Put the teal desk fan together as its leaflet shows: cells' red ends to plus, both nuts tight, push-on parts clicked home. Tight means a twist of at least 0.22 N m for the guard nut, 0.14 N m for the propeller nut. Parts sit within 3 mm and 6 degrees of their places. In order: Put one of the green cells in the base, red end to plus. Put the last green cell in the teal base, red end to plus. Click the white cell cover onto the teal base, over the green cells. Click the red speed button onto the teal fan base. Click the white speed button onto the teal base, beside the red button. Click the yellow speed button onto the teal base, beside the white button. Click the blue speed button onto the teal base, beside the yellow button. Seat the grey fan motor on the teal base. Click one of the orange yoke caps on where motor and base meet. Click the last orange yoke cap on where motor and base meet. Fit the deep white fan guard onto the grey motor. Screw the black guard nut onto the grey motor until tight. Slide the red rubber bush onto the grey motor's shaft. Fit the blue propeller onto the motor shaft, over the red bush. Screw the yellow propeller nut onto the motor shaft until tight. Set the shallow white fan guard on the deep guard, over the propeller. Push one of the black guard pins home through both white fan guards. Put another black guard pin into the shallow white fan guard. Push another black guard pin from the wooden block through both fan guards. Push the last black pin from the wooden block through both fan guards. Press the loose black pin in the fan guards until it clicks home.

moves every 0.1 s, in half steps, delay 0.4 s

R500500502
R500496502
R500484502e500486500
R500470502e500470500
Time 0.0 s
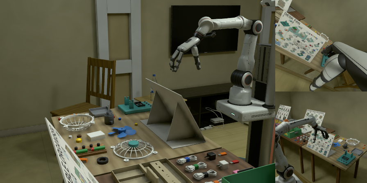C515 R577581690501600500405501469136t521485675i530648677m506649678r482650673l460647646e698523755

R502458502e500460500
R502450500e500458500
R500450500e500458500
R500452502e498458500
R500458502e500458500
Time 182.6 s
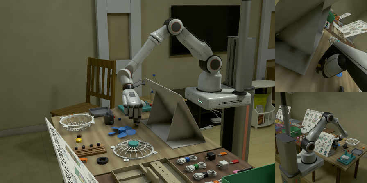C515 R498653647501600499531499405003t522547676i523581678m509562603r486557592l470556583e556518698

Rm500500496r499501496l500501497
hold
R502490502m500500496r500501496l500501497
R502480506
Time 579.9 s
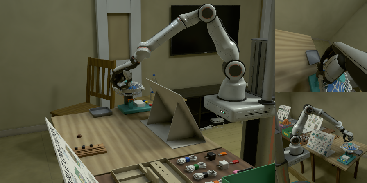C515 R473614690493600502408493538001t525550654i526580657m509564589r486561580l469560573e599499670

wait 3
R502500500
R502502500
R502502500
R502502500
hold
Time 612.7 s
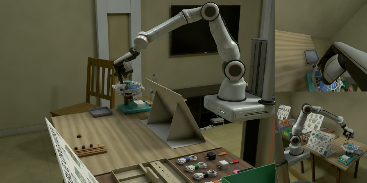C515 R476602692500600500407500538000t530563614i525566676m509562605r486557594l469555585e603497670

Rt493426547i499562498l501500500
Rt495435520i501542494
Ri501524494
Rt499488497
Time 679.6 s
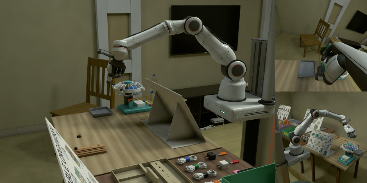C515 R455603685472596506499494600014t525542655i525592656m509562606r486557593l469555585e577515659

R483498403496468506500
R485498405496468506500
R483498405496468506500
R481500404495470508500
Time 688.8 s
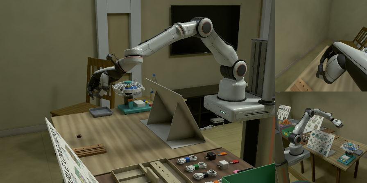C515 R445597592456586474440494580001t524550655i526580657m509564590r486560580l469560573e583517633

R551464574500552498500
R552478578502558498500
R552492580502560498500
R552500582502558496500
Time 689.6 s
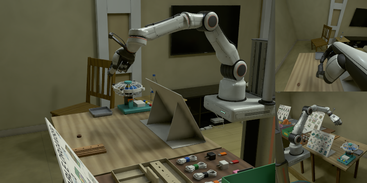C515 R465577623449586506502494600001t524550655i526580657m509564590r486560580l469560573e591509636

R556506586502516498500
R554512586500512496500
R554520586500510496500
R554526586
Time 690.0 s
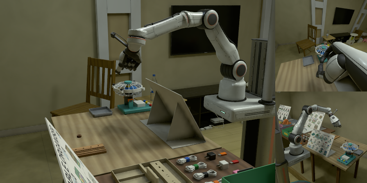C515 R476578642453586520528493596001t524550655i526580657m509564590r486560580l469560573e592507640

R552532584502506498500
R550540580
R548546578
R548548578
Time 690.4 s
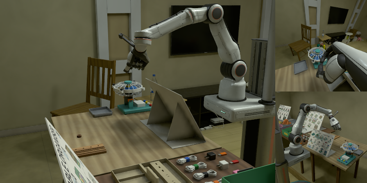C515 R488581661455587523535493593001t524550655i526580657m509564590r486560580l469560573e600500648

R549550576
R549552576
R549550576
R547548572
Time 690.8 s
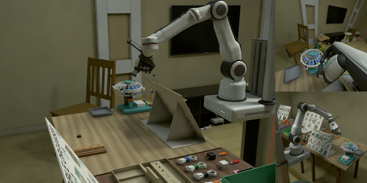C515 R498590678456586524537493593001t524550655i526580657m509564590r486560580l469560573e608495655

R540542561
R531532546
R518522527
R509516511
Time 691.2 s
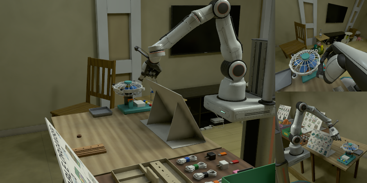C515 R508601695456587524537493593001t524550655i526580657m509564590r486560580l469560573e613493659

R504508502
hold
hold
hold
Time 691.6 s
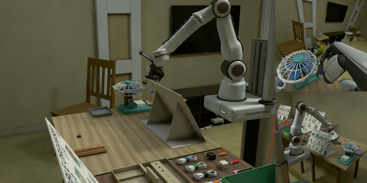C515 R513608703456587524537493593001t524550655i526580657m509564590r486560580l469560573e614492662

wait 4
R502500500
hold
R500500498
hold
R502500500
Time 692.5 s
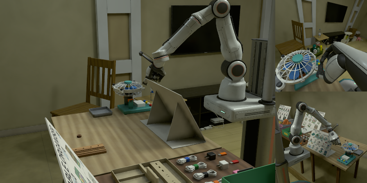C515 R513608703457587525537492592001t524550655i526580657m509564590r486560580l469560573e614493662

hold
R500500502t502514493i502489495
R494502504t503517491i503486493
R488506505t503518491i503485492r499501499
R483510509
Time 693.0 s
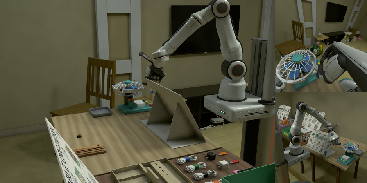C515 R513609703457587525537492592001t524550655i526580657m509564590r486560580l469560573e613493662

R483510509
R485512507
R492512503
R498510502
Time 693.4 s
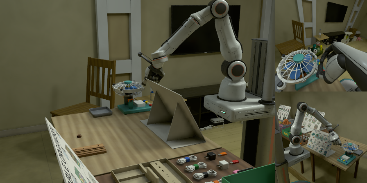C515 R511610704457587525537492592000t525550655i527580657m509564590r486561580l469560573e612493662

R502508500
R502506500
R502504500
R502504502
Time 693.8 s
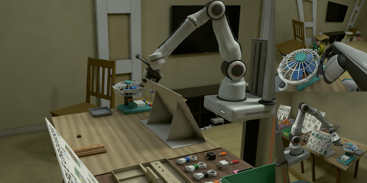C515 R508613705457587525537492592000t525550655i527580657m509564590r485561580l469560572e607495662

R502504500
hold
hold
hold
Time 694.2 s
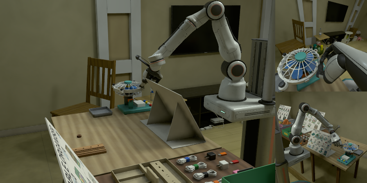C515 R508614705457587525537492592000t525550655i527580657m509564590r485561580l469560572e606495662

hold
hold
R502502502
R502504504
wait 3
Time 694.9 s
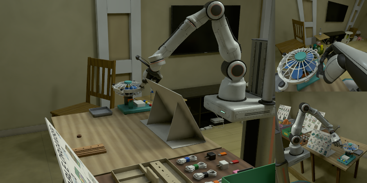C515 R508614705457587525537492592000t525550655i527580657m509564590r485561580l469560572e606495662

R504502502
hold
Rt503518491
R504500502
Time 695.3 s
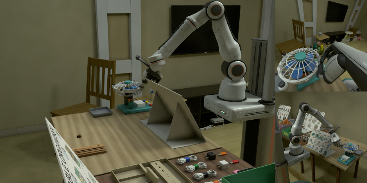C515 R508614705457587524537492593000t525550655i527580657m509564590r485561580l469560572e606495662

hold
hold
hold
R504500502
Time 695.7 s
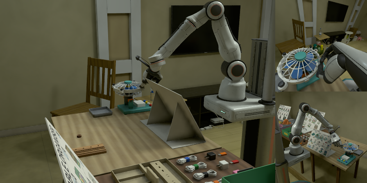C515 R508615705457587525537492593000t525550655i527580657m509564590r485561580l469560572e606495662

R504502502
R504504502
R504506502
R504508502
R504508502
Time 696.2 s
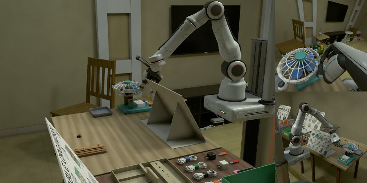C515 R508615705457587525537492593000t526550655i527580657m509564590r485561580l469560572e606495662

hold
hold
hold
hold
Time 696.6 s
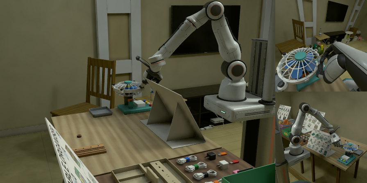C515 R508615705456587525537492593000t526550655i527579656m509564590r485561580l469560572e606495662

hold
R504508500t502522488i503481490
Rt502523487i503480489
R504508500
R504508500t502524487
hold
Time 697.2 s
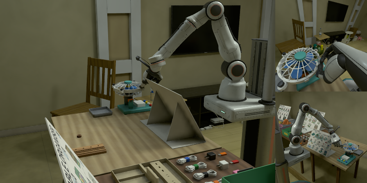C515 R508615705456587525537493593000t526550655i527579656m509564590r485561580l469560572e606496662

hold
hold
hold
hold
